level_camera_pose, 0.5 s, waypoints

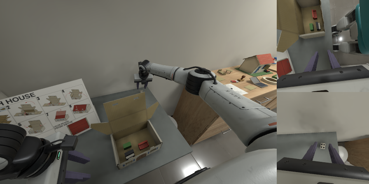R 26 470 627, -5 91 41, 99 0 13, 51. L -187 417 77, 20 98 8, 39 0 -92, 40. Base. Camera 539, 0 64 77, 100 0 0
R506617407495591541599500513051 L453604269520598508539500408040 B500500500

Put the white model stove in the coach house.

R507629407496591541599500511051
